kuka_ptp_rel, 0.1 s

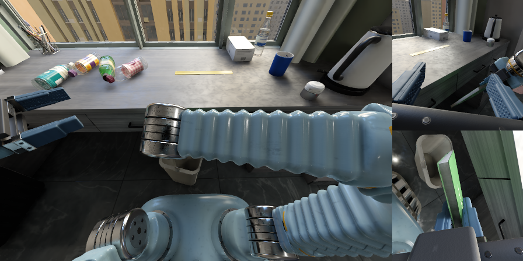R joints -84 4 -13 117 -39 69 5, 293 44 766, 54 2 -84, 82 -23 53, 17. L joints 9 -44 -19 122 54 77 85, 264 266 925, 63 -77 -7, -77 -63 -11, 94. Torso joints 206. Camera 47 -1 1105, 64 -1 -77, -2 -100 0

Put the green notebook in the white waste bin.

R: PTP_REL {A1 1.96, A2 1.15, A3 -0.89, A4 -1.71, A5 3.65, A6 -0.79, A7 -3.32}
R: GRIP(0.0)
